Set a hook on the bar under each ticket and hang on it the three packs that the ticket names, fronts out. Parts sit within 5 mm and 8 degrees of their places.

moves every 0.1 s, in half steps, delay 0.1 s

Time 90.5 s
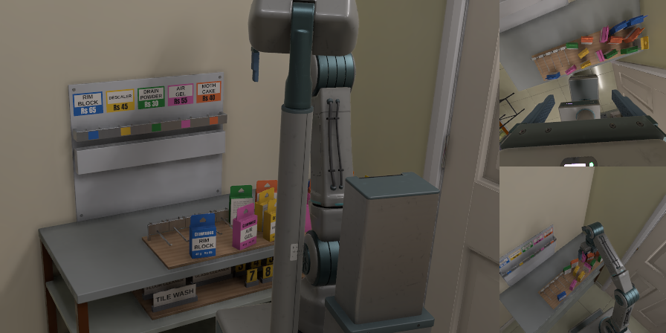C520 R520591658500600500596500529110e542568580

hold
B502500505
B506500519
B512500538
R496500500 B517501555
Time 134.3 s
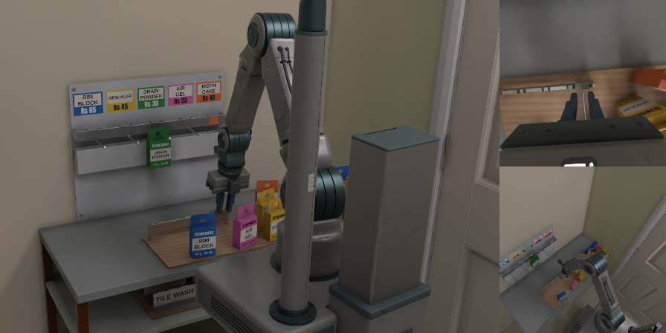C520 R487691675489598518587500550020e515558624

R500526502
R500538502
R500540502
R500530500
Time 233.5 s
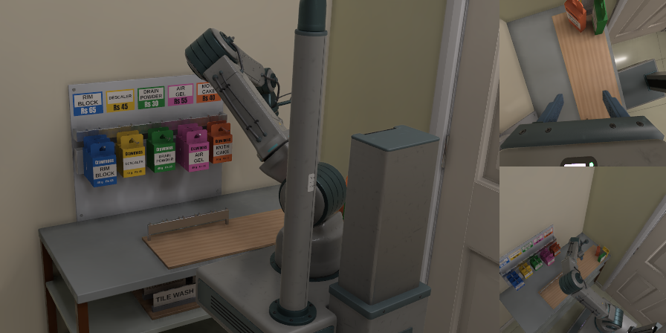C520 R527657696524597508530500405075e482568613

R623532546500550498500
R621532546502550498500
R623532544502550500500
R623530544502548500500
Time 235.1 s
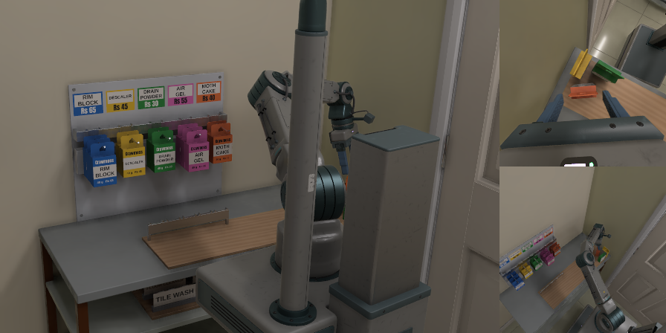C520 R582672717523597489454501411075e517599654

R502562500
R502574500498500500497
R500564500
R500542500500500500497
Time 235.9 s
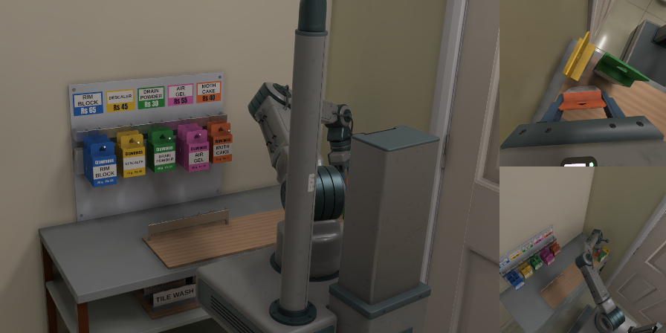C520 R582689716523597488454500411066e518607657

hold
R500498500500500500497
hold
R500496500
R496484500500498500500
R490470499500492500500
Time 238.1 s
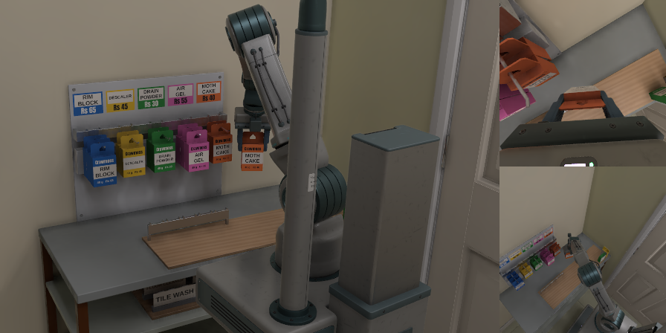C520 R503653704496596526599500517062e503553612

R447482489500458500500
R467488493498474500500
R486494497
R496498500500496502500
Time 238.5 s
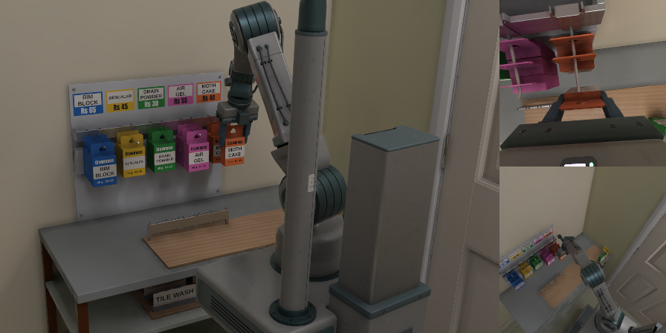C520 R491648702488597523587499549062e505552610

hold
hold
R495504507
R491508515
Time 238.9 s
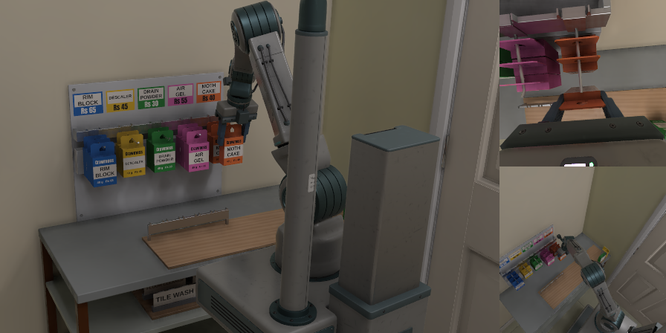C520 R490648702487597523586500551062e505552610

R488512523
R486512525
R484512526
R486510523
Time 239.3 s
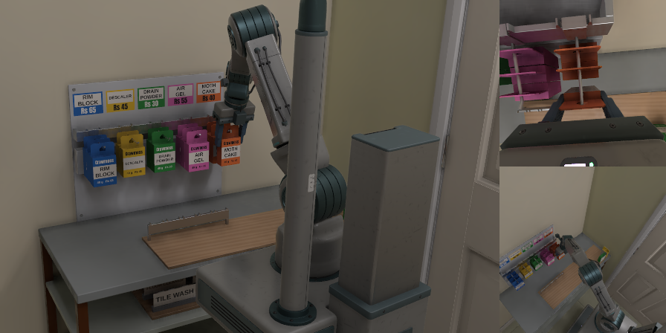C520 R488650706487597522586500550062e503555614

R491510515
R495506509
hold
R500500502
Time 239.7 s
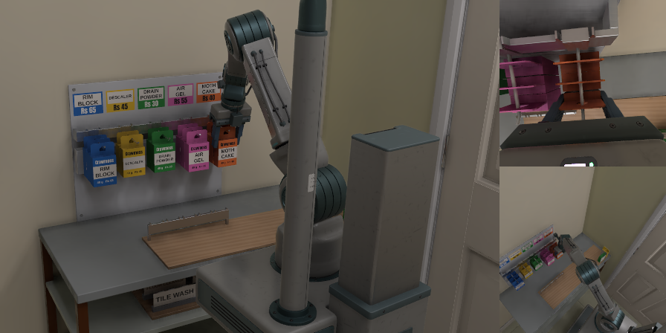C520 R486652709487597522586500550062e502558617

hold
hold
R500500500500500500513
hold
hold
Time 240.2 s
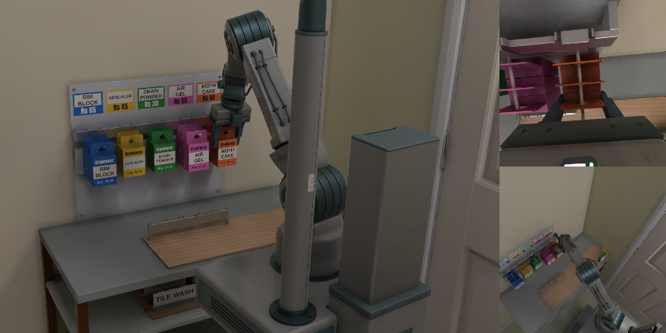C520 R486653709487597523586500550074e502558617

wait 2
R495498509
R488498521
R480496538
R473496549
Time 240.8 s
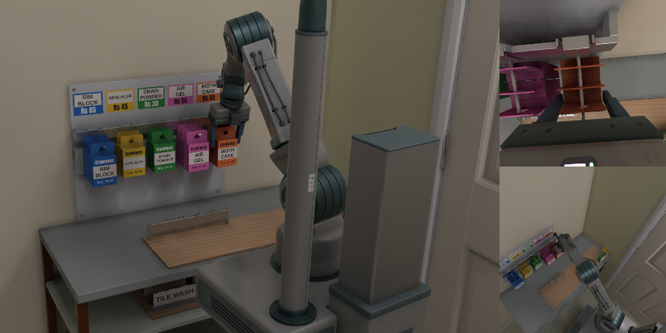C520 R485652711487597523586500550075e501559618

R473496549502500500500
R476496541
R483496528
R490498519
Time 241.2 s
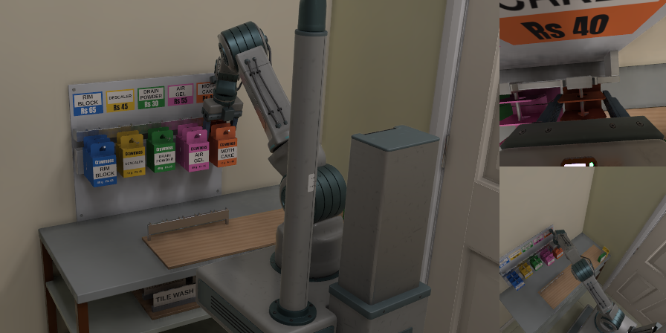C520 R479651721487596523586500550075e499566625

hold
hold
hold
R500500500500500500497
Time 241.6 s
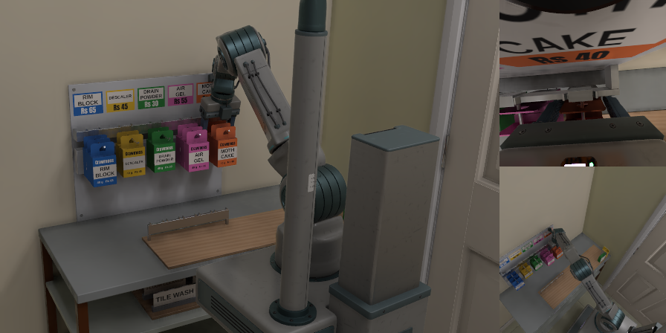C520 R478651723487596523586500550075e498568627

hold
R500500500500500500497
hold
R500500500500500500497
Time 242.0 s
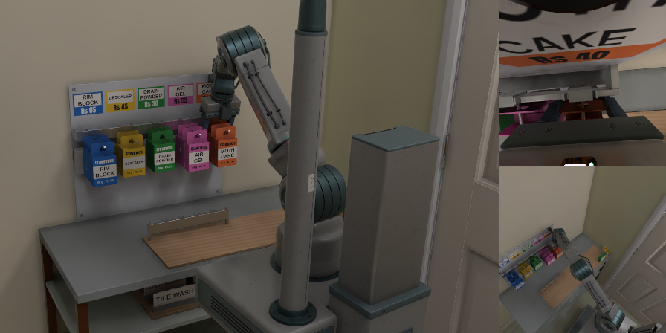C520 R478651723487596523586500550070e498568627

hold
R500500500500500500497
hold
R500500500500500500497
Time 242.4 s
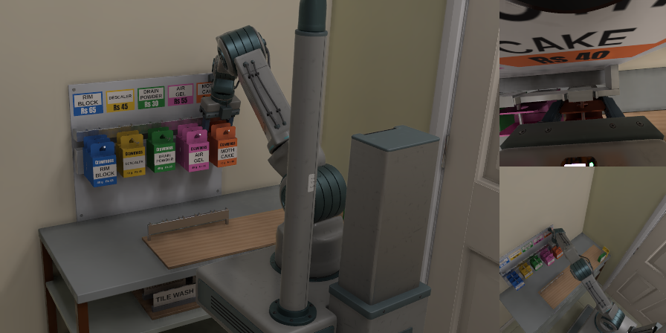C520 R478651723487596523586500550064e498568627

hold
R500498500498500498500
R500496500496500496500
R500496500491500495500
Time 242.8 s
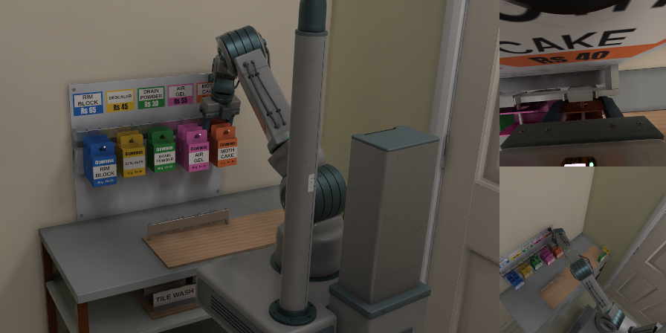C520 R478651723487597523586500550062e498568627

R500498500489500495500
R502500500489500495500
R502502500491500495500
R500502500494500497500
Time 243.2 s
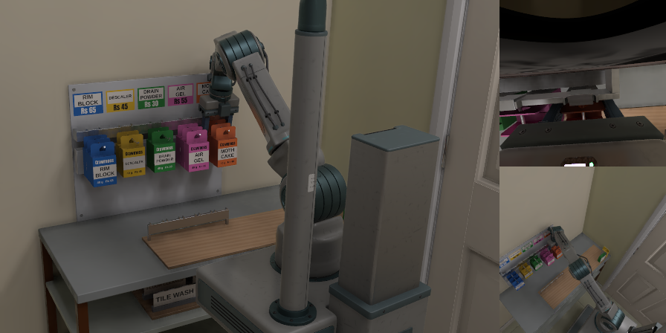C520 R478651723491598516586500550062e497571629

hold
hold
hold
R500498500500500500513
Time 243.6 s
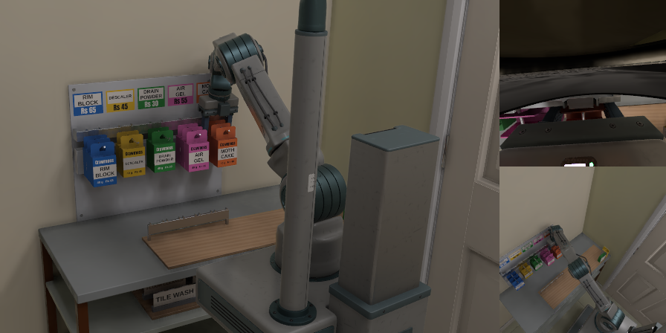C520 R478651723492599513586500550062e497573631

hold
hold
hold
R502498500
R503488494500502500500
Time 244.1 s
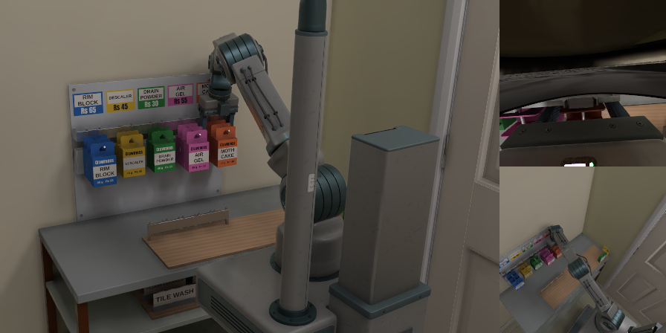C520 R478651723493599513586500550075e497573631

R507474487500506500500
R512448477500510500500
R521426466500514500500e504456457
R532412459500520500500
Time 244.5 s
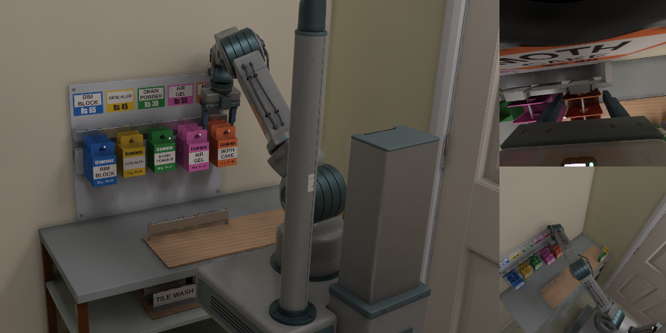C520 R480644720493599514589500546075e498569628

R544418459498526500500
R567454469496532500500
R589492481496536498500
R605526490496540498500
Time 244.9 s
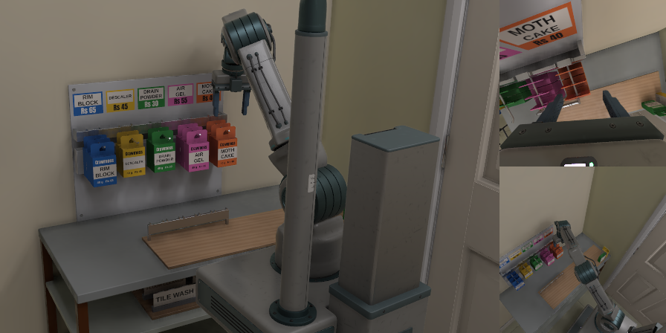C520 R491631713496599514596500527075e501559618

R614542493496542498500
R620548494494544501500
R622548496494544501500
R622550496496542500500e519514530
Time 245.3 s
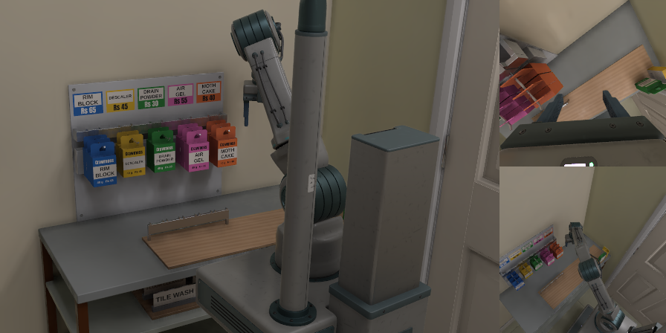C520 R515639711500599511600501497075e506558620

R620550496496542500500
R618548494496544500500
R620548494496544500500
R618548494496544500500
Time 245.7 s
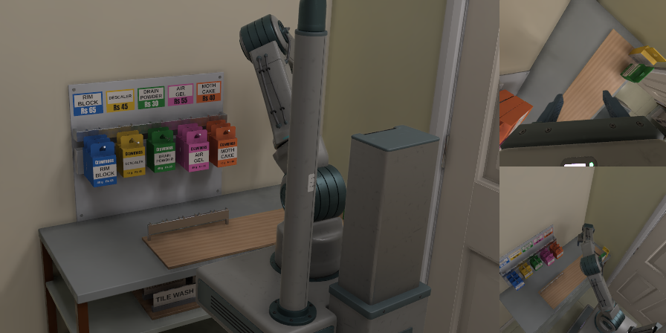C520 R540649711502600508594501466075e511561627

R618550496496544500500
R618548496496544502500
R618548494496544502500
R618548494496542502500
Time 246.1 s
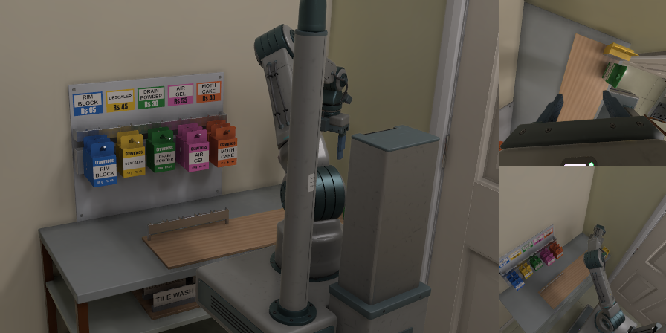C520 R565659710502600504579500438075e520568636

R616548496496542502500e559552546
R608544497498540504500e558552542
R592538497498534502500
R566526497500524502500
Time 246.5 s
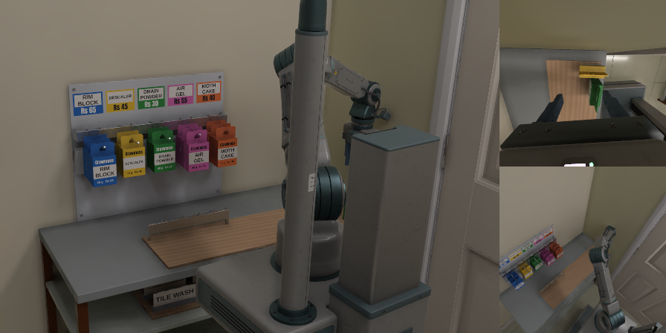C520 R588669709501600501557500418075e532578646

R540516498500516500500
R518506498
R506502499
hold
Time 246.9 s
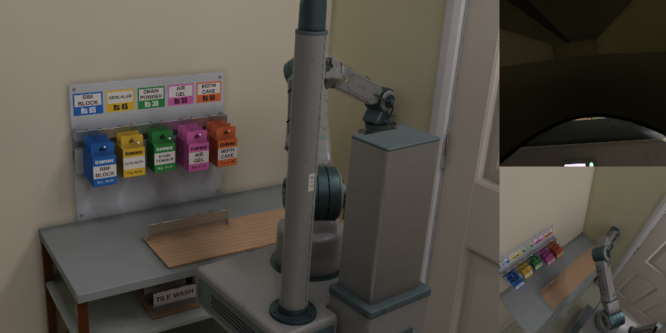C520 R596672709500600500549500413075e539583649

hold
R500516500
R500536498
R500560498
R500572500500500500497
